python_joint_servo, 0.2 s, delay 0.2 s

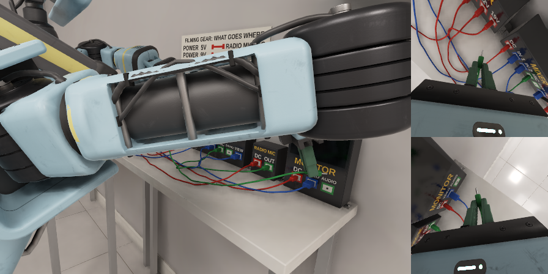R joints 145 57 -111 105 -99 87 -90, 551 -373 111, 28 -26 -93, -69 -72 0, 11. L joints 141 27 -105 103 -92 89 -69, 541 143 110, 29 23 -93, 61 -79 -1, 11. Torso joints 380. Base. Camera 20 -603 309, 65 71 -25, 75 -66 5
right.servo_j([2.527, 0.998, -1.940, 1.839, -1.725, 1.519, -1.570])
right.gripper.move(0.011)
left.servo_j([2.460, 0.469, -1.835, 1.792, -1.604, 1.558, -1.203])
left.gripper.move(0.011)
torso.move(0.380)
base.move(0.000, 0.000, 0.000)

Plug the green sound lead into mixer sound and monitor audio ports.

right.servo_j([2.536, 1.028, -1.952, 1.798, -1.710, 1.382, -1.933])
right.gripper.move(0.000)
left.servo_j([2.417, 0.298, -1.790, 1.625, -1.629, 1.475, -1.449])
left.gripper.move(0.000)
torso.move(0.379)
